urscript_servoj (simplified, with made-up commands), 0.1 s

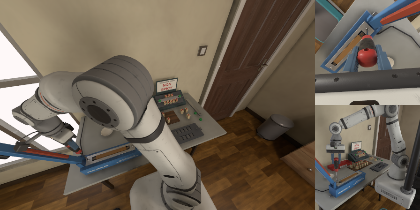R joints -55 19 99 0 61 -84, 354 420 257, 0 1 -100, 65 76 1, 31. Torso joints 486. Base. Camera 2 123 724, 70 -24 -67, -33 -94 0
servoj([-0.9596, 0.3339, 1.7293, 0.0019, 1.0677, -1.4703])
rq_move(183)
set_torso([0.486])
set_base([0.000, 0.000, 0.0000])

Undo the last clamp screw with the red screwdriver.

servoj([-0.9603, 0.3353, 1.7304, 0.0035, 1.0662, -2.0027])
rq_move(255)
